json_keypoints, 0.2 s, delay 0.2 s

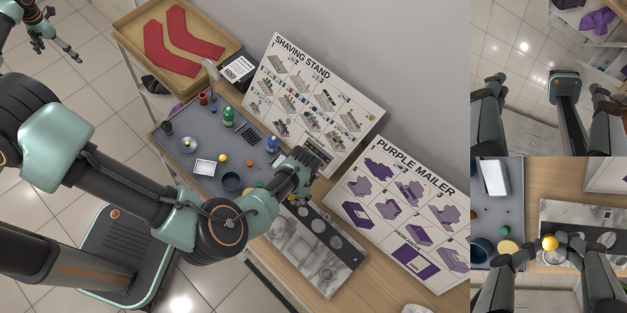R 292 -645 103, 0 -4 -100, -31 -95 4, 17, tips 0 -17 144, 12 18 146, -12 17 146. L 491 230 189, 0 0 -100, 0 -100 0, 126, tips 0 75 145, 12 -74 147, -12 -74 147. Base. Camera -39 -587 1032, 39 14 -91, 33 -95 0
{"right": {"points": [291.3, -639.9, 223.0, 297.3, -627.0, 102.4, 286.0, -662.1, 103.7], "thumb": [0.0, -17.0, 144.5], "index": [11.5, 17.5, 146.2], "middle": [-11.5, 16.6, 146.1]}, "left": {"points": [491.3, 230.3, 308.9, 491.0, 157.4, 188.8, 491.1, 303.5, 189.0], "thumb": [0.0, 75.1, 145.5], "index": [11.5, -74.1, 146.5], "middle": [-11.5, -74.1, 146.5]}, "base": [0.0, 0.0, 0.000]}

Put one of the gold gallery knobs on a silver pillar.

{"right": {"points": [297.7, -643.2, 222.3, 304.4, -642.6, 101.9, 283.1, -649.0, 102.8], "thumb": [0.0, 5.7, 134.1], "index": [11.5, -3.4, 137.2], "middle": [-11.5, -2.5, 137.8]}, "left": {"points": [491.3, 230.4, 308.9, 491.0, 157.3, 189.0, 491.0, 303.4, 188.9]}, "base": [0.1, 0.1, 0.000]}
